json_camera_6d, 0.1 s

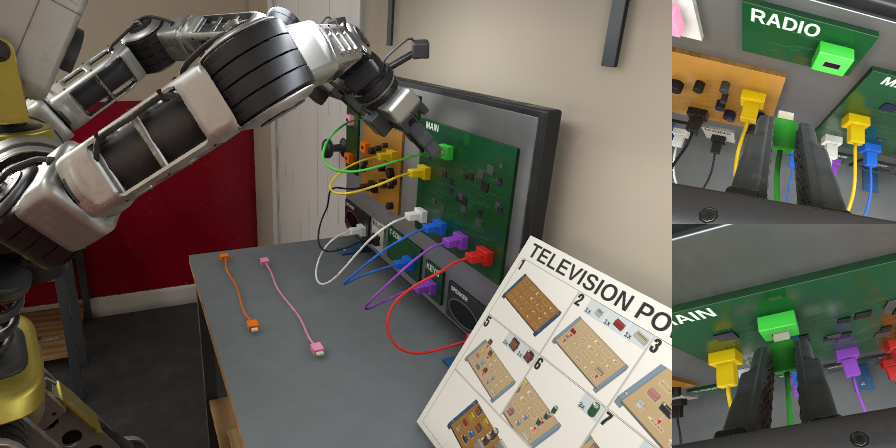R 148 -123 871, 65 58 49, 36 33 -87, 17. L 53 -203 990, 70 53 48, 35 32 -88, 17. Base. Camera 524, 1 -94 -35
{"right": {"position": [0.148, -0.123, 0.871], "rotation": [0.668, -0.744, -0.014, 0.355, 0.335, -0.873], "gripper": 0.017}, "left": {"position": [0.053, -0.203, 0.990], "rotation": [0.616, -0.786, -0.044, 0.351, 0.325, -0.878], "gripper": 0.017}, "base": [0.000, 0.000, 0.000]}

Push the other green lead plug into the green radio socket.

{"right": {"position": [0.154, -0.123, 0.872], "rotation": [0.667, -0.745, -0.014, 0.355, 0.334, -0.873], "gripper": 0.000}, "left": {"position": [0.053, -0.203, 0.990], "rotation": [0.617, -0.786, -0.044, 0.351, 0.325, -0.878], "gripper": 0.000}, "base": [0.000, 0.000, 0.000]}
